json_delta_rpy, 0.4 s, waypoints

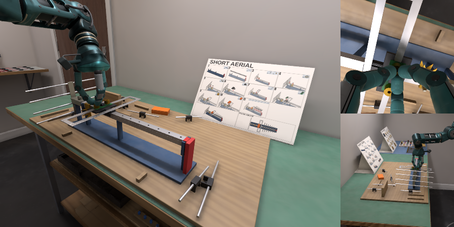R 532 107 143, 0 0 -100, 20 98 1, 5, tips 0 -11 152, 9 5 152, -10 6 153. Base. Camera 244 -362 315, 78 50 -38, 56 -83 5

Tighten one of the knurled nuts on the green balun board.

{"arm": {"position": {"x": -0.8, "y": -1.2, "z": 2.4}, "rotation": {"roll": -0.3, "pitch": 0.4, "yaw": 44.6}, "grip": 0.04, "thumb": {"thumb_x": 0.0, "thumb_y": -0.6, "thumb_z": 0.8}, "index": {"index_x": -0.4, "index_y": 0.3, "index_z": 0.1}, "middle": {"middle_x": -0.4, "middle_y": 0.1, "middle_z": -0.2}}}
